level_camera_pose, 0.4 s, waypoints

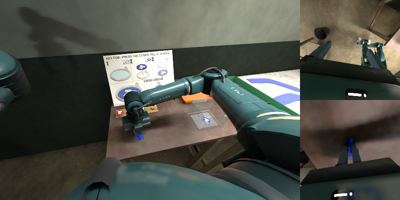R -58 454 253, 0 100 0, 95 0 31, 14. L -539 166 66, 0 100 0, 94 0 34, 110. Base. Head -20 43. Camera 467, 0 68 73, 100 0 0
R485613313500600500595500531014 L365541266500600500594500534110 B500500500 E500500

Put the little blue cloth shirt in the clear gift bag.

R486614313500600500595500531008
